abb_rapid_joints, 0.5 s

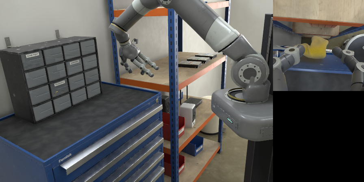R joints 27 39 -32 83 -24 68 156, 398 -546 1043, -28 -31 -91, -73 69 -1, 60, tips 0 -42 176, 30 125 157, 0 41 178, -30 124 157. Torso joints 772. Camera 557 785 1406, -11 -93 -34, -99 14 -6
MoveAbsJ [26.8,39.2,-31.7,83.3,-24.4,68.1,156.0], vmax, fine, tool0;
g_MoveTo 59.7;
Set_thumb [0.0,-42.3,176.0];
Set_index [30.3,125.1,156.7];
Set_middle [0.0,40.7,178.0];
Set_ring [-30.3,124.4,156.9];
Set_torso [771.8];

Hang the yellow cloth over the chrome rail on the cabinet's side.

MoveAbsJ [26.8,35.6,-31.8,81.1,-25.2,75.5,150.4], vmax, fine, tool0;
g_MoveTo 59.9;
Set_thumb [0.0,-42.5,175.9];
Set_index [30.3,124.9,156.3];
Set_middle [0.0,40.8,177.9];
Set_ring [-30.3,124.4,156.8];
